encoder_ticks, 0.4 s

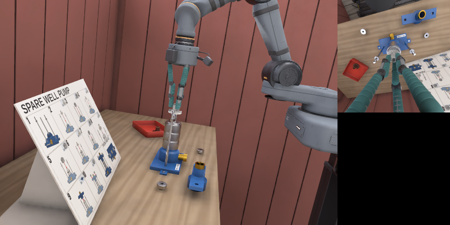R joints 2 -12 20 106 -17 64 -37, 551 54 216, 0 0 -100, -50 87 0, 17. Torso joints 802. Base. Camera 461 1018 410, 11 -97 -23, -98 -14 13
2071,1910,2272,3250,1850,2779,1626,17,802,0,0,2048

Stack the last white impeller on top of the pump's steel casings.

2071,1910,2300,3286,1874,2701,1650,13,802,0,0,2048
